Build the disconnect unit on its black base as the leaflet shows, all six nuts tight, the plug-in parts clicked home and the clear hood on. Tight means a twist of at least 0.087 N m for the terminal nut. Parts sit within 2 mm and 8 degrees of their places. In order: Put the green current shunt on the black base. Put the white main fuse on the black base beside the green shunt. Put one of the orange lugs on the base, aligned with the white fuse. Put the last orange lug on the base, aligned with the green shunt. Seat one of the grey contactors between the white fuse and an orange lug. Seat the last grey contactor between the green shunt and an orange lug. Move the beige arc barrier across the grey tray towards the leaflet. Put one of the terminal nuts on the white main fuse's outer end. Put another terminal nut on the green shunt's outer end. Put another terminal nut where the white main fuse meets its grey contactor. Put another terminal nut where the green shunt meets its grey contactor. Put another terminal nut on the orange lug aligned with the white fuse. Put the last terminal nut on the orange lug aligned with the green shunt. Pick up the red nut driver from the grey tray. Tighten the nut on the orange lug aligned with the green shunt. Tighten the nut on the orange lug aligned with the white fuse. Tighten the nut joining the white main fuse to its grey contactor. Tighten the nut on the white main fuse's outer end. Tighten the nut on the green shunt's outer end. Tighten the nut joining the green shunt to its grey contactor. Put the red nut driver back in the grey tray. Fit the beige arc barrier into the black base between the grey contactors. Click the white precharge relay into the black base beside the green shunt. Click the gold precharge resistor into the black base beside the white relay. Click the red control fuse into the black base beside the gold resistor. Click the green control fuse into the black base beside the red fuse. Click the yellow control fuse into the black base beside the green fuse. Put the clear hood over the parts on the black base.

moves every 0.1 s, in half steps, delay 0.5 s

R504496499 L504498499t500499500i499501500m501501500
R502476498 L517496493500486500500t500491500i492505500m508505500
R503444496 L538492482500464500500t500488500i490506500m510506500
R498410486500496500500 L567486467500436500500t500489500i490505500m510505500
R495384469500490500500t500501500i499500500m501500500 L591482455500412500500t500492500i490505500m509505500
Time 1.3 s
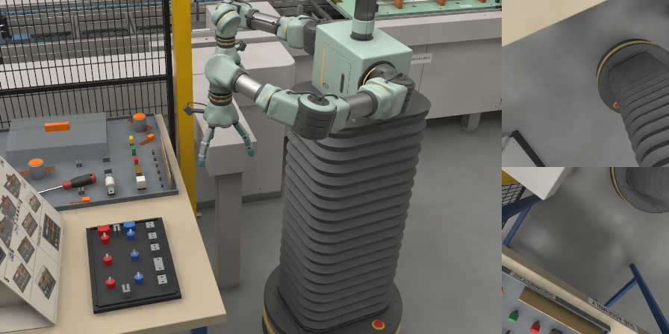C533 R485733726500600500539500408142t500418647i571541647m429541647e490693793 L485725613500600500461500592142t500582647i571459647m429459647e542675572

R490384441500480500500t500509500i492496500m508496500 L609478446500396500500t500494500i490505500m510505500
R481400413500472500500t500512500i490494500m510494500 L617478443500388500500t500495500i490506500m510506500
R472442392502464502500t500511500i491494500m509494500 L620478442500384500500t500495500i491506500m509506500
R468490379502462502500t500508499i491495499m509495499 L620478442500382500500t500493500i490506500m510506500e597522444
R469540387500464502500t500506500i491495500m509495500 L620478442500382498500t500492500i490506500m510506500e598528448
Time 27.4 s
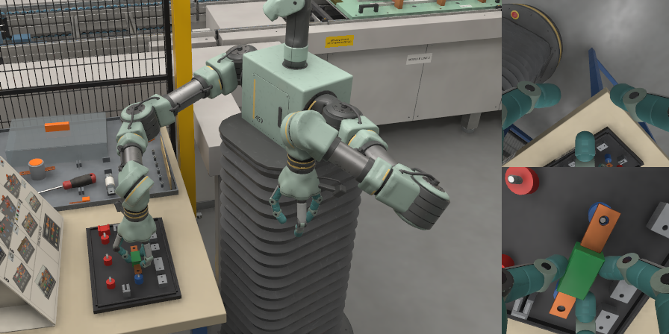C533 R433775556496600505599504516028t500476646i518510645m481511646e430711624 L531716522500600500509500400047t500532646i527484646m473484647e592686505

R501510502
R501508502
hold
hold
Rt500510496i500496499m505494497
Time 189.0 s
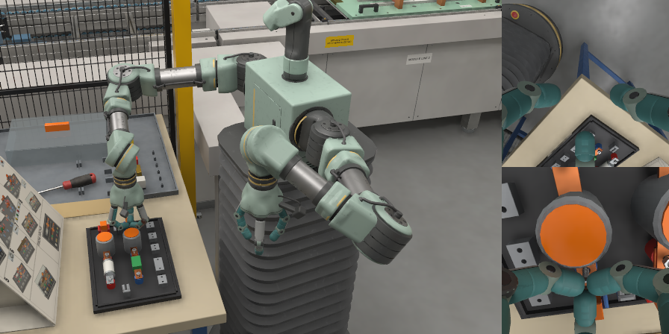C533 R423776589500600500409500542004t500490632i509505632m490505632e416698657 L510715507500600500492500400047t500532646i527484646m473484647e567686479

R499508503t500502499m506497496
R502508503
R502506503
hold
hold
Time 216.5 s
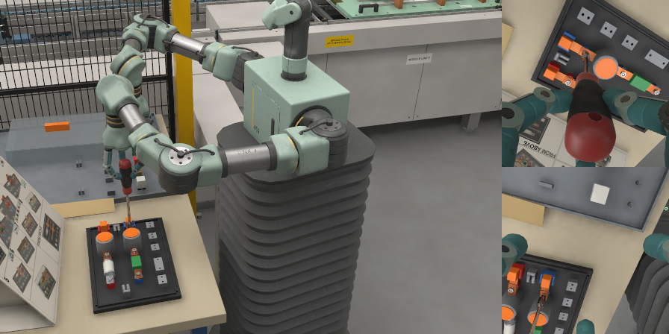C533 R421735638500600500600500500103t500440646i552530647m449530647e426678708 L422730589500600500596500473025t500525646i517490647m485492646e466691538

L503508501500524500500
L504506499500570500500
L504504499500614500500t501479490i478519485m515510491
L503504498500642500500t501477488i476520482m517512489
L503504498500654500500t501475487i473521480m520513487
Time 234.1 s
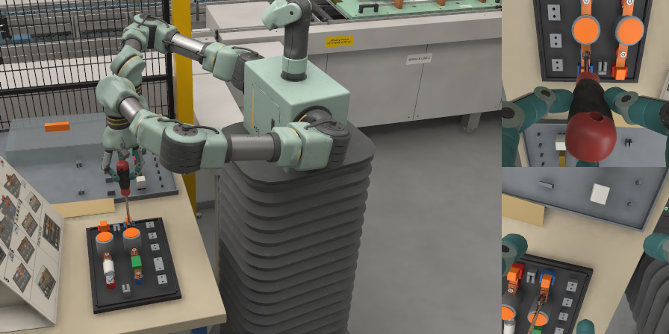C533 R422735638500600500600500500103t500440646i552530647m449530647e426678708 L422731589500600500439500420025t500525646i517491646m485492646e469676536

L503498498500336500500
L503496498500362500500
L503496498500410500500
L504496499500456500500t501474487m517511490
hold
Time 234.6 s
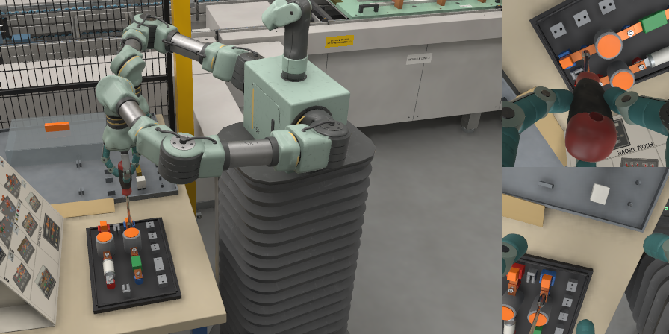C533 R422735638500600500600500500103t500440646i552530647m449530647e426678708 L422731589500600500555500416025t500525646i517491646m485492646e467685537

Lt501480491i481520486m510508494
Lt501481492i482519487m509508495
L503498501t501481492i481519486
Lt501478490
L501500502
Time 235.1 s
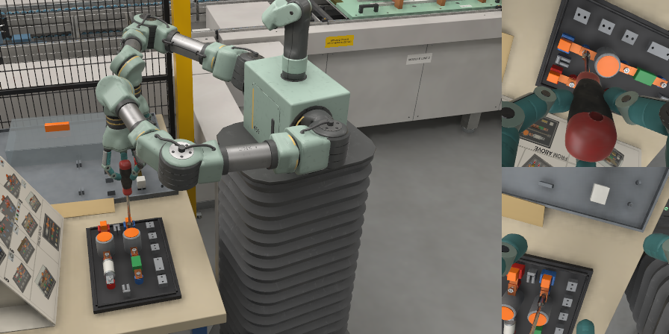C533 R421735638500600500600500500103t500440646i552530647m449530647e426678708 L422731589500600500593500463025t500525646i517491646m485492646e467688537

L501504502
L503508501500508500500
L503506501500546500500
L504504499500592500500t501477490i480520485m512508494
L503504498500628500500t501476488i477521482m515510491
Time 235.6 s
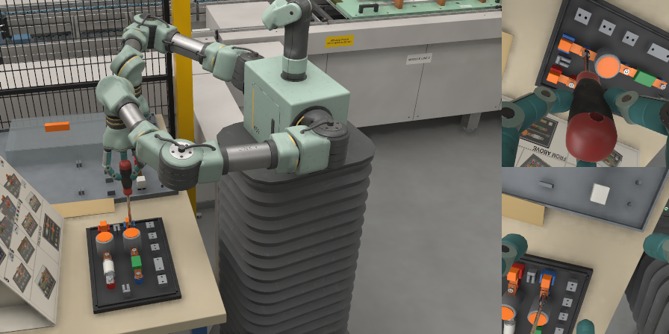C533 R422735638500600500600500500103t500440646i552530647m449530647e426678708 L422731590500600500593500464026t500526646i517491647m484492646e467688538

L503504498500646500500t501474487i474523480m518511489e502480499
L502504496500652500500t501474487i473523478m519512488
L503504498500654500500t501474487i475523480
L503504498500656500500t501474487m518512489
L503502498500656500500
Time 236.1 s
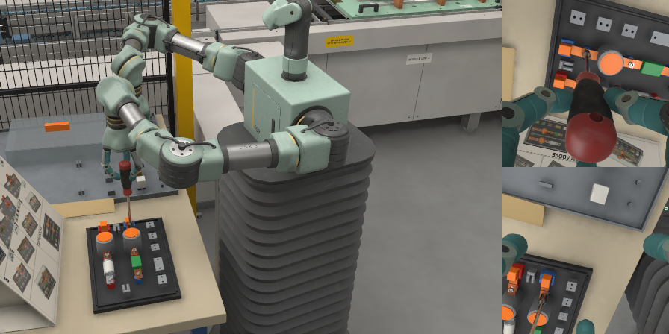C533 R422735638500600500600500500103t500440646i552530647m449530647e426678708 L422731590500600500574500433025t500525646i517491646m484492646e467686538

L503502498500656500500
L502504496501654502500
L505502497503654501500
L505502497502654499500
L505502497500656500500
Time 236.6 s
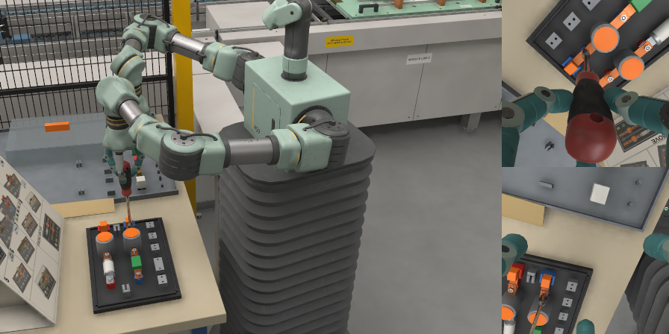C533 R422735638500600500600500500103t500440646i552530647m449530647e426678708 L422731590500600499481499402025t500525646i517491646m485492645e468680537

L503502498500656500500e502486503
L503502498501656502500
L503502498500656500500
L503502498500656500500
L503502498500654500500
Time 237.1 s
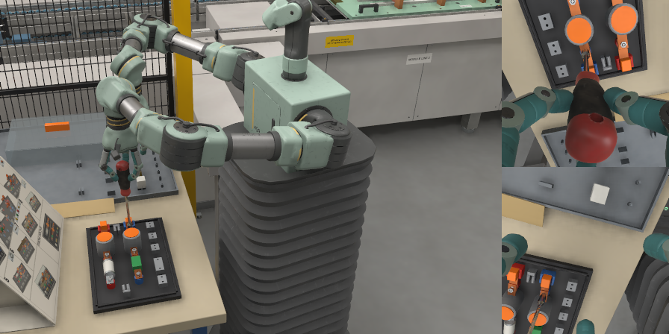C533 R422735638500600500600500500103t500440646i552530647m449530647e426678708 L423731590500600500406500466025t500525646i517491646m485492645e469674537

L503502498502654499500
L503502498502654499500
L504502499502656499500
L504502499500656500500
L504502499500656500500t501474487m517511490
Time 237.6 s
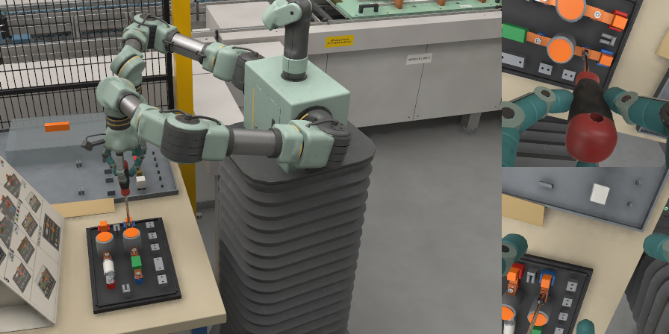C533 R422735638500600500600500500103t500440646i552530647m449530647e426678708 L422731590500600500423500564025t500525646i517491646m485492645e470670537

L504502499500654500500e499498506
L503502498500654500500
L503502498500654500500
L503502498500656500500
L503502498500648500500
